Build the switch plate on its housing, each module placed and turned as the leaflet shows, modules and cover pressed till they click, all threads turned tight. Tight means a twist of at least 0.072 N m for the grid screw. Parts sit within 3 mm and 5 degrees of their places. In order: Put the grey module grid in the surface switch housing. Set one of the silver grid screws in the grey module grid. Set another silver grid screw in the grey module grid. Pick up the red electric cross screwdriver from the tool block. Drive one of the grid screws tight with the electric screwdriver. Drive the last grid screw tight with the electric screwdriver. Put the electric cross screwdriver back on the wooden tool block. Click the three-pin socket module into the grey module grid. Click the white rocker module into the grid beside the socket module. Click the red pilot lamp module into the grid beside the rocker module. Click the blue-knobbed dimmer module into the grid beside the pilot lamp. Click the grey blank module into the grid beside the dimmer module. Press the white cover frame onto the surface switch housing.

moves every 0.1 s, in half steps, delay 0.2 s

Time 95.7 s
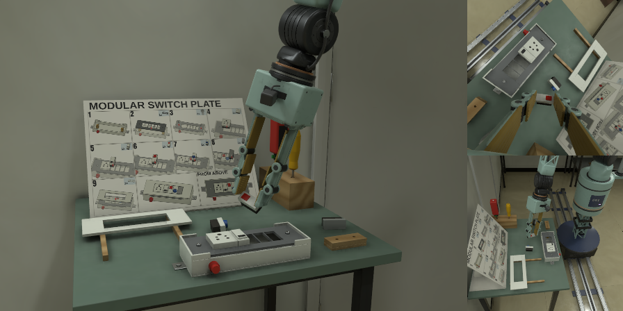C512 R509560464468594508428470562049e569369435

R509492451469512525500
R509492454471512525500
R509494454470512524500
R509496454471512525500
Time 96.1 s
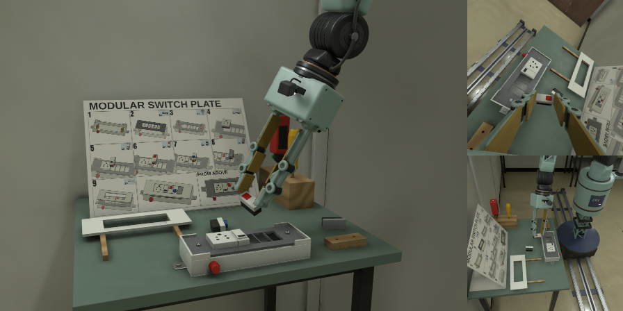C512 R512558454453588494440473575049e574369442

R508498456470512524500
R508502456470512524500
R507508457470512524500
R505516462471514525500
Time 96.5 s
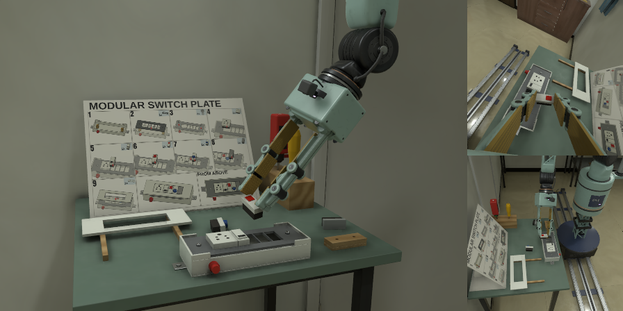C512 R514557444438577485452479585049e575374450

R505522474474512522500
R504524487478510518500
R503520494
R501514499493502505500
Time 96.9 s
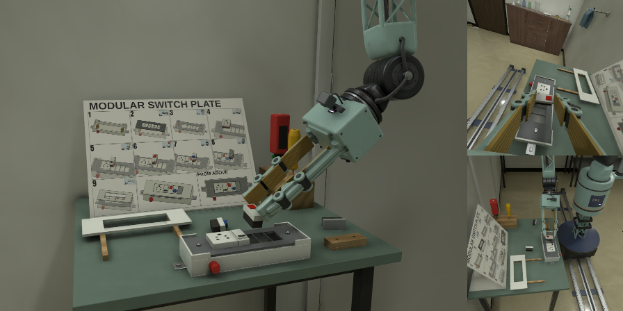C512 R515559437426564479464489593049e571388461

hold
hold
hold
hold
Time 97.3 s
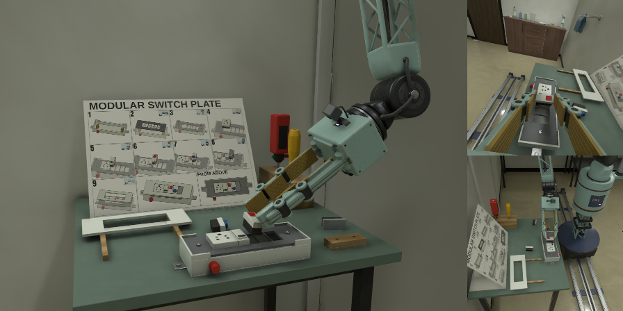C512 R515562436422558477467493594049e570396467

R499508499
R496516499
R497520500
R500516500
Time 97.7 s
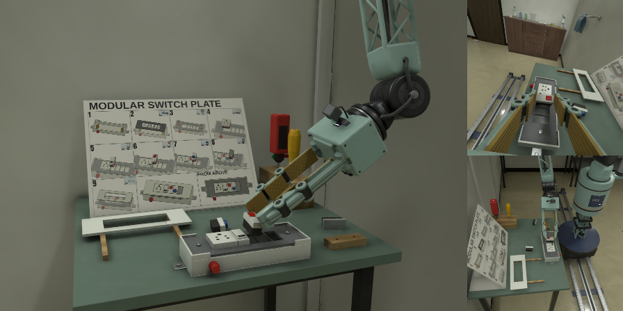C512 R515563436422559477467493594049e569396467

R503508500
R503504497500500497500
R497504497501500484500
R490504499499500472500
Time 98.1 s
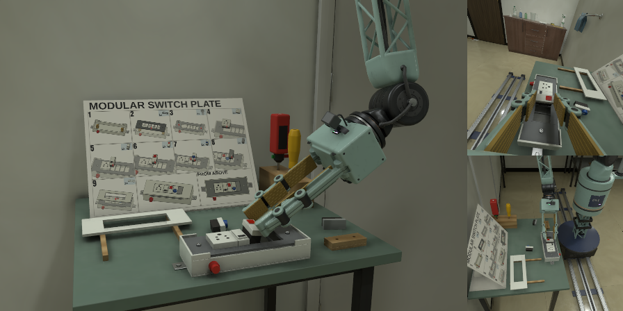C512 R515566436422558477467493594049e568400469

R492504500500500473500
R494506500502502483500
R496508499502504491500
hold
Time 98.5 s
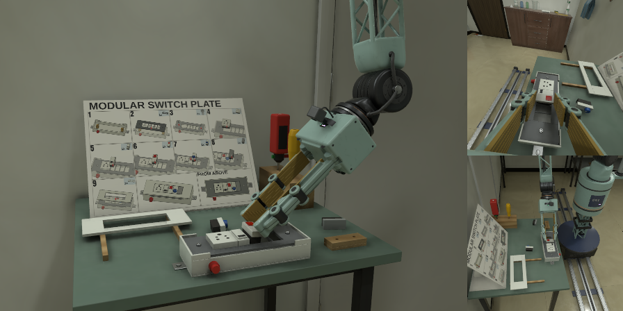C512 R514566436431568474465500594049e568391461

R497502500
hold
hold
R499506499501500499500
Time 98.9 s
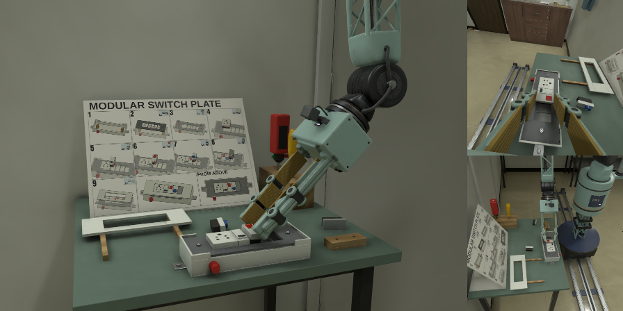C512 R513567436434571476467500594049e567389458

R499514499
R500518500501500499500
R500522500
R497522500
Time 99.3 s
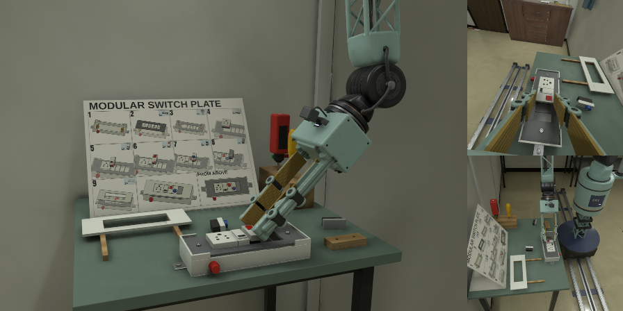C512 R513568436434572477466500594049e566389458

R497520500
R497512500
R497506500
R499504499
